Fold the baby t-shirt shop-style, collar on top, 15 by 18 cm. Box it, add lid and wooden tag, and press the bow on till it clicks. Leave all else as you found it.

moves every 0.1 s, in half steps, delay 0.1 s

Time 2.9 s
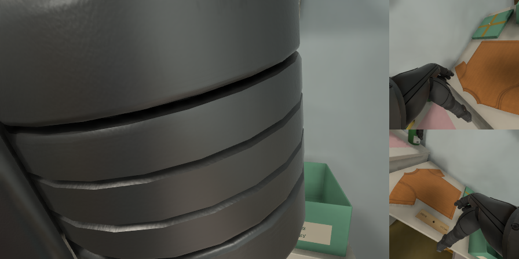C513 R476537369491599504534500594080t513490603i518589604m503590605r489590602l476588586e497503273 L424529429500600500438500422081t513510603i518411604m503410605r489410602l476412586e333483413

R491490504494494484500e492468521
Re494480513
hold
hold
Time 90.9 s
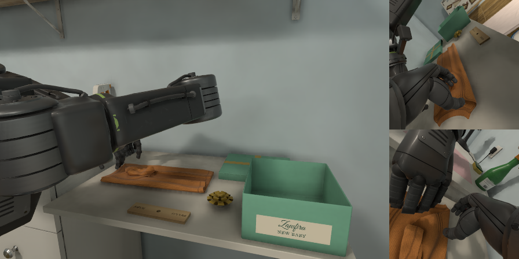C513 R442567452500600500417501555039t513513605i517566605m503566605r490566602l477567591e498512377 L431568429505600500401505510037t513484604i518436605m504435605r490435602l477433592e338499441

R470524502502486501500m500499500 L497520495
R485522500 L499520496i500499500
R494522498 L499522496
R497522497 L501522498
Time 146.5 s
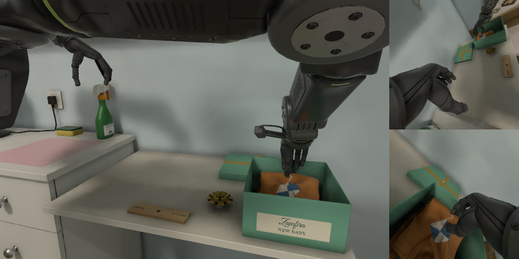C513 R555557390503600509530490595016t513530602i518556604m503563604r489559603l477561592e526483301 L429503420500600500408500462059t512497605i518425606m503425605r489424603l477423591e337460442

R493460481480500505500i500506501
R489466478479500507500m500500501
R490476475477500508500
R490484475477500508500
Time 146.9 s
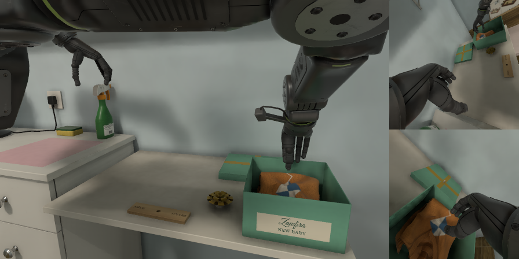C513 R554551387499600498530502595031t513518604i518562605m503562605r489562603l477563592e526480299 L429503420500600500408500462059t512497605i518425606m503425605r489424603l477423591e337460442

R490490477479500507500
R489494478482500505500
R491496481484500504500
R494496484489500503500
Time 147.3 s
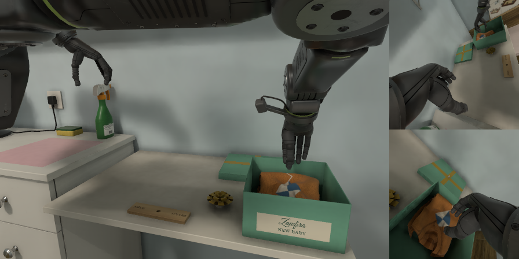C513 R553550383496599486530514594032t513517604i518562605m503562605r489563603l477563592e526479299 L429503420500600500408500462059t512497605i518425606m503425605r489424603l477423591e337460442

hold
R497498495
hold
hold
R496498499500494500500t500499500i500501500l500501500
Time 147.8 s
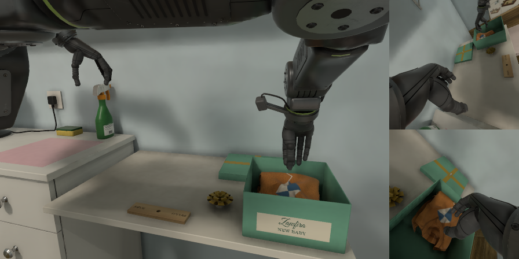C513 R553550381495599484530517594032t513517604i518562605m503562605r489563603l477563592e526479299 L429503420500600500408500462059t512497605i518425606m503425605r489424603l477423591e337460442

R497498497502488501500t500498500i500502500m500502500r500501500l500502500
R497498497502482501500
R497498495504480499500t500498500i500502500m500503500r500503500l500503500
R497500495504476499500t500498500
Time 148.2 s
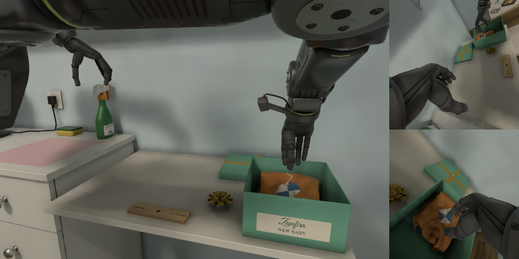C513 R552550381496599484521516596036t513515604i518564605m503564605r489564603l477565592e525479299 L429503420500600500408500462059t512497605i518425606m503425605r489424603l477423591e337460442

R497500495504474499500t500497500i500503500m500502500r500503500l500503500
R497500495504472501500m500502500
R495500495504468501500t500497500i500503500m500502500r500502500l500502500
R496500493504466499500m500502500r500502500l500502500
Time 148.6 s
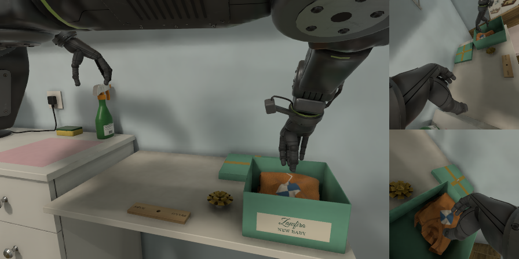C513 R552550380498599486508514599041t513513604i518566605m503566605r489566603l477568592e525480299 L429503420500600500408500462059t512497605i518425606m503425605r489424603l477423591e337460442

R496500493506464500500t500497500i500502500m500502500r500503500l500502500
R498502493506464500500t500497500i500503500m500503500r500503500l500503500
R498502493506462500500
R498504493506462500500t500497500i500503500m500504500r500503500l500503500
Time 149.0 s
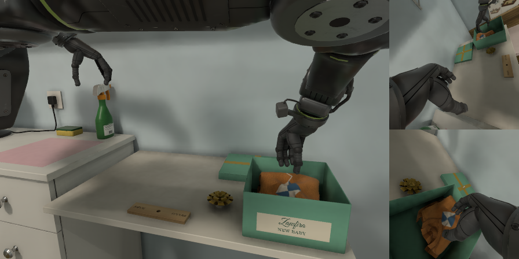C513 R552551379501599489487511599046t512510604i518569605m503569605r489569603l477571592e525480299 L429503420500600500408500462059t512497605i518425606m503425605r489424603l477423591e337460442

R496504493506460502500m500502500
R496504493506460502500t500496500i500503500m500504500r500504500l500503499
R496504493504460501500t500498500m500502500r500502500l500501500
R497504495504460501500t500497500i500503500m500503500r500503500l500503499
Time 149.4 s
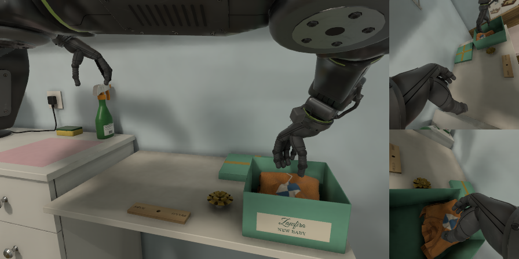C513 R552552378502600494461507592054t512506604i518572605m503573605r489573603l477575592e526482301 L429503420500600500408500462059t512497605i518425606m503425605r489424603l477423591e337460442

R498506493504458501500
R498508493503460503500t500497500i500503500m500503500r500503500l500502499e506506533
R498510493503460503500m500502500e503502534
R498512493503462503500t500497500i500503500m500503500r500503500l500503499
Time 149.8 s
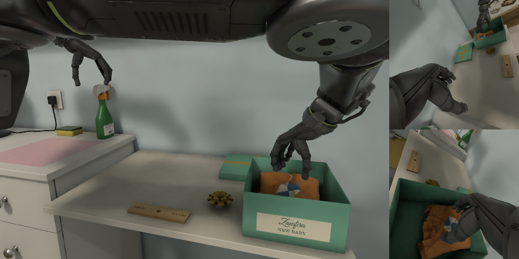C513 R552554377502600496440504580059t512504604i518575605m503576605r489576603l477575592e527483306 L429503420500600500408500462059t512497605i518425606m503425605r489424603l477423591e337460441

R497514495503462503500
R497516495503464503500t500497500i500502500m500502500r500502500l500505498
R497518495504466501500i500502500m500502500
R497520497504468501500t500498500i500502500m500502500r500502500
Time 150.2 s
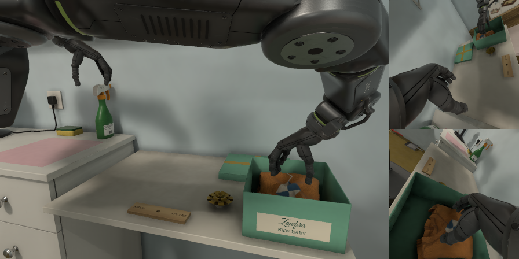C513 R552556377501600499426502567064t512501604i518578605m503578605r489578603l477579590e527484310 L429503420500600500408500462059t512497605i518425606m503425605r489424603l477423591e337460442

R497520497502472501500
R499526498500478500500
R498530499500482500500
R498536499500486500500
